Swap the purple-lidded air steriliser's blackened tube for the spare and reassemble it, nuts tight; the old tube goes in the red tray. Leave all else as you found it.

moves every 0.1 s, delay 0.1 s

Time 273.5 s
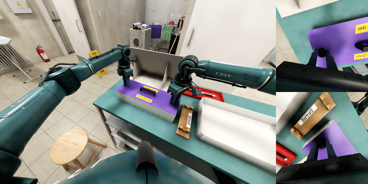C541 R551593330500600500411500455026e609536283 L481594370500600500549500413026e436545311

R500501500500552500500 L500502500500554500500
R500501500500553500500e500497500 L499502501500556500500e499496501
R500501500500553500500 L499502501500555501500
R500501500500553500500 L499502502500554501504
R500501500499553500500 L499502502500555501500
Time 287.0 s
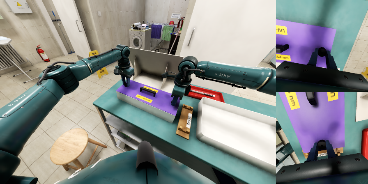C541 R551595330500600500547500588025e609536283 L480595370500600499417500556025e435544311

R500501500500550499500 L499500500500551501500e499495500
R500500500500551499500 L499500501500551501500
R500500500500551499500 L499500501500550501500
R500500500500551499500e501496499 L499500501500550500500
R500500500500551499500 L499500501500551500500
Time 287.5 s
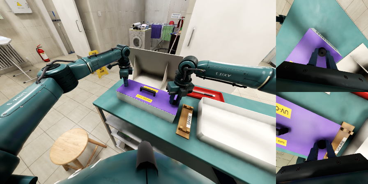C541 R551594330500600500600500509025e609535283 L480594370500600499501501600025e435542311

R500501500500550499500 L499500501500551501500
R500501500500551499500 L499500501500551501500
R500501500500551500500 L499500501500551501500e499497499
R500500500500551500500e500498500 L499500501500551501500
R500500500499552500500 L499500501500551501500
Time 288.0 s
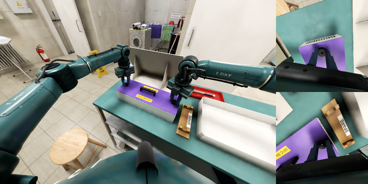C541 R551594330500600501555501417025e609534283 L480594370500600499589500546025e435542311

R500501500499551500500 L499500501500550501500
R500500500500550500500e498497501 L500500502500550501500
R500500500500547500500 L500500501500547500500
R500500500499529500500 L500500501501529500500
R500500500499510500500 L500500501501510500500
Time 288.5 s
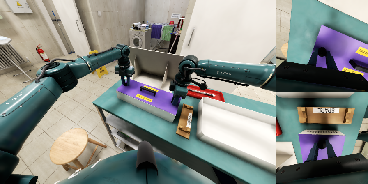C541 R551594330500600500468500405025e609532283 L480594370500600499591500459025e435541311

hold
hold
R500500500500478500510 L500500501500478500510e501498500
R500500500500456500500 L500500501501456500500
R500501500500449500500 L501501501501449500500
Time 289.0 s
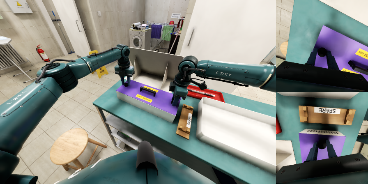C541 R551594330500600500487501401032e609533283 L480594370500600499597500477035e435542311

R500501500499449500500 L500501500500449500500e499499499
R500500500500449500500 L500500500500450500500
R500499500500449500500 L500499500500449500500
R500499500500449500500 L500499500500449500500
R500500500500449500500e500499500 L500500500500449500500
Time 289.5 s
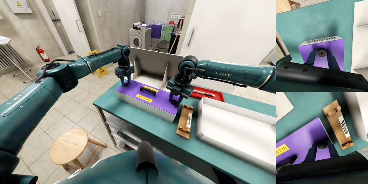C541 R551594330500600500575500434035e609534283 L480594370500600499573500568035e435542311

R500500500500449500500 L500501500500449500500
R500500500500449501500 L500501500501449500500
R500501500500449501500 L500501500500449500500e499500499
R500500500500449500500 L500499500500449499500
R500500500500449500500e500499500 L500499500500449500500
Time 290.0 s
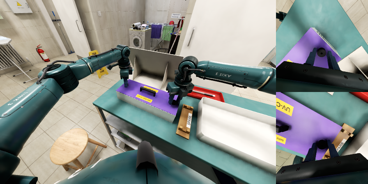C541 R551594330500600500597500526035e609535283 L480594370500600499484501599035e435543311

R500500500500449500500 L499500500500449500500
R500500500500449500500 L500500500500449500500
R500500499500450500500 L500500500500450500500
R500500500500449500500 L501500500501449500500e498499499
R500500500500449500500e500500500 L501500500501449500500
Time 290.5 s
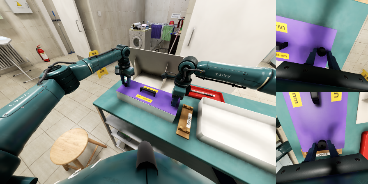C541 R551594330500600500532500595035e609536283 L480595370500600499409500542035e436544311

R500499500500449500500 L499499500500449499500
R500500500500448500500 L500500500500448499500
R500501500499449500500 L500501500500449500500
R500500500500449500500 L500500500500449500500
R500500500500449501500e501498499 L500500500500449499500
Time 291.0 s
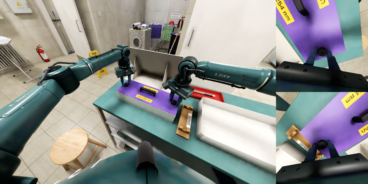C541 R551595330500600500439500579035e609536283 L480595370500600499415499448035e436544310

R500500500500452500500 L500500500500452500500
R500500500500471500500 L500500500500471500500
hold
R500500500500499500500 L500500500501499500500
hold
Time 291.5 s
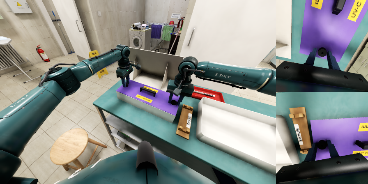C541 R551595330500600500406500535035e609536283 L480595370500600499455499411035e436545310

hold
R500500500500500500481 L500500500500500500481
hold
hold
L500500501
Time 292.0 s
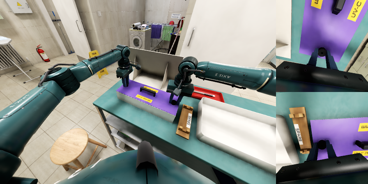C541 R551595330500600500406500535026e609536283 L480595370500600500456500410026e435546310

R500500500500504500500 L500500501500504500500
R500500500500522500500 L500500501500521500500e500495501
R501500500500541500500 L500500501500540500500
R501500500500550500500 L500500501500548500500
R501500500500551500500e501496499 L500500501500549500500
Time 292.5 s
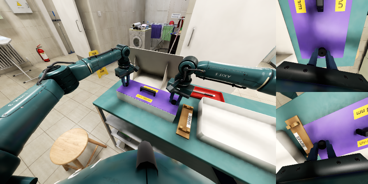C541 R551594330500600500430500571026e609536283 L480594370500600500423500436025e435544311

R501500500500551500500 L500500501500550500500
R501500500500551500500 L500500501500550501500
R501500500500551500500 L500500501500549501500
R501500499499551500500 L500500501500549501500e502496501
R501500499499551500500 L500500501500550501500
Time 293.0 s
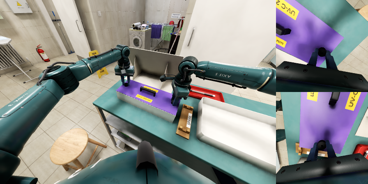C541 R551594330500600501520500598026e609536283 L480595370500600500403501524025e435544310

R501500499500551499500e501496499 L499500501500550501500
R501500499500552499500 L499500501500551501500
R501500499499552500500 L499500501500550501500
R500500499499551500500 L499500501500549501500
R500500499499551500500 L499500501500550501500e501497500
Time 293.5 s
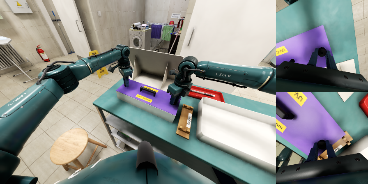C541 R551594330500600500593500538025e609535283 L480595370501600499463501593025e435543311

R500500499500552500500 L499500501500550501500
R500500499500551500500 L499500501501550501500
R500500499500552500500e501496499 L499500501501551501500
R500500499500552500500 L499500501500550501500
R500500499500551500500 L499500501500549500500
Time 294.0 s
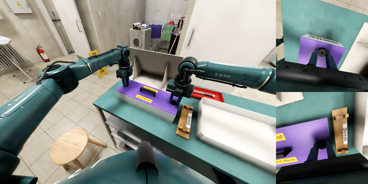C541 R551595330500600501582500443025e609535283 L480595370500600499554501584025e435543310

R500500499500551500500 L499500501500550500500e499496500
R500500499500551500500e499496500 L499500501500550500500
R500500499500548500500 L499500502500547500500
R500500499500530500500 L499500502501529500500
L500500502501512500500
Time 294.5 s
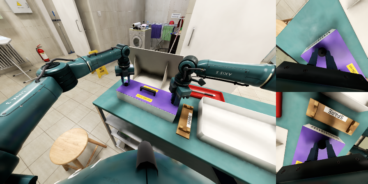C541 R551594330500600500506500400025e609532283 L480594370500600499599500513025e435541311

hold
hold
R500500499500507500500
R500500499500512500500
R500500499500513500500
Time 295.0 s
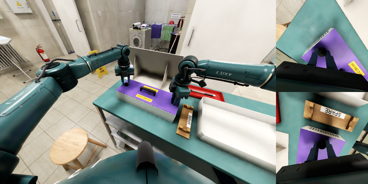C541 R551594330500600500497500400025e609533283 L480594370500600499600500509025e435541311

R500500499500513500500
R500500499500509500500
hold
hold
L500500501501505500500
